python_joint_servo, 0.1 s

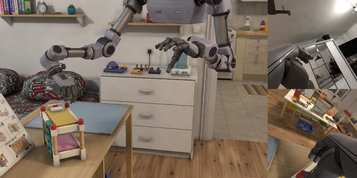R joints 27 16 68 52 -101 -95, 504 -303 215, 1 1 -100, -8 100 1, 31, tips 15 24 124, 23 70 125, 5 70 125, -11 40 65, -27 38 60. L joints -17 7 136 22 -26 -4, 476 233 478, 80 -27 -54, -57 -1 -82, 96, tips 15 12 123, 26 -105 124, 5 -106 125, -16 -106 122, -40 -102 103. Torso joints 659. Base. Camera 1386 816 679, -75 -60 -28, -62 78 0
right.servo_j([0.479, 0.284, 1.188, 0.913, -1.766, -1.654])
right.gripper.move(0.031)
right.move_thumb(0.015, 0.024, 0.124)
right.move_index(0.023, 0.070, 0.125)
right.move_middle(0.005, 0.070, 0.125)
right.move_ring(-0.011, 0.040, 0.065)
right.move_little(-0.027, 0.038, 0.060)
left.servo_j([-0.300, 0.114, 2.382, 0.392, -0.456, -0.068])
left.gripper.move(0.096)
left.move_thumb(0.015, 0.012, 0.123)
left.move_index(0.026, -0.105, 0.124)
left.move_middle(0.005, -0.106, 0.125)
left.move_ring(-0.016, -0.106, 0.122)
left.move_little(-0.040, -0.102, 0.103)
torso.move(0.659)
base.move(0.000, 0.000, 0.000)

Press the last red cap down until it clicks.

right.servo_j([0.471, 0.270, 1.191, 0.904, -1.759, -1.652])
right.move_ring(-0.012, 0.040, 0.066)
right.move_little(-0.027, 0.038, 0.059)
left.servo_j([-0.300, 0.115, 2.382, 0.391, -0.455, -0.065])
